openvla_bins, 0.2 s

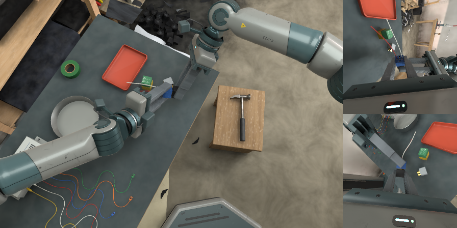R 22 -68 841, -43 70 57, -4 -65 76, 27. L -19 -67 834, 52 -47 71, 19 -75 -63, 30. Camera 880, 1 -29 -96

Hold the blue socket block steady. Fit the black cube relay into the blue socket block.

128 127 128 128 136 124 0 128 128 128 128 128 128 0
